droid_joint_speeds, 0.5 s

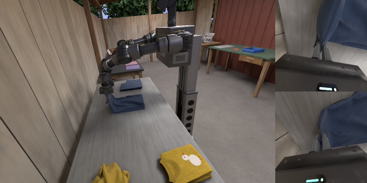R joints 86 -6 -127 49 -56 17 62, 631 -66 134, 5 0 -100, -100 0 -5, 9. L joints 86 -4 -127 50 -57 17 62, 631 77 135, 4 0 -100, -100 0 -4, 8. Torso joints 883. Base. Camera 451 1068 680, -7 -89 -45, -99 13 -9

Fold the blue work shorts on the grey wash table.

[-0.01, 0.00, 0.01, -0.01, -0.01, 0.00, -0.01, 0.95, 0.00, 0.00, 0.00, 0.00, 0.00, -0.01, 0.00, 0.95, -0.082, 0.000, 0.000, 0.000]
